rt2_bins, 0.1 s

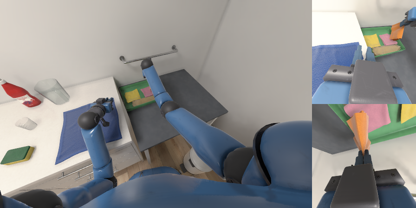R 804 -93 942, 53 -15 -84, 8 99 -13, 6. L 557 197 999, 88 -13 -47, -14 -99 0, 16. Base. Head -10 52. Camera 104 -13 1488, 60 -11 -79, -17 -98 0

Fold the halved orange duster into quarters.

0 127 134 126 126 127 129 236 128 128 128 128 128 128 212 128 128 128 128 128
